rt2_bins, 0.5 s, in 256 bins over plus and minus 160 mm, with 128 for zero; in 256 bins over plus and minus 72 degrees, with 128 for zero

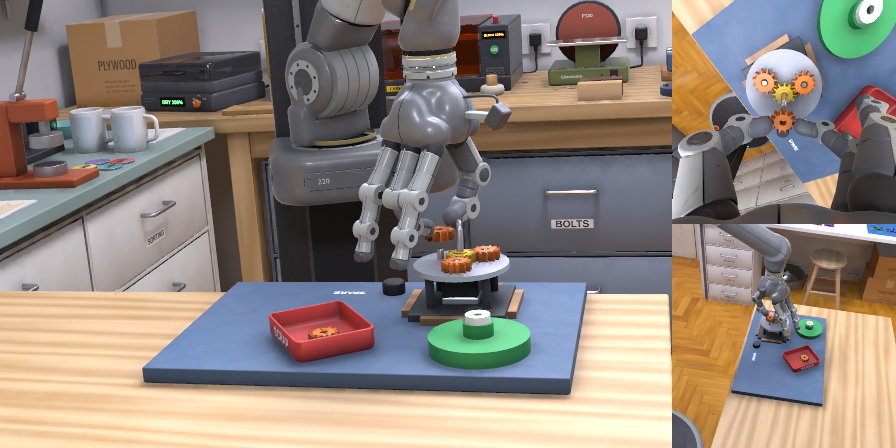R 591 74 109, 0 -1 -100, 64 -77 0, 25, tips 0 -26 158, 30 100 174, 0 22 160, -30 94 176. Camera 1838 -117 445, -97 6 -25, 8 99 -8

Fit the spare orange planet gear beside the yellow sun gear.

0 128 128 125 128 128 128 237 128 128 128 128 125 129 128 128 128 128 128 128
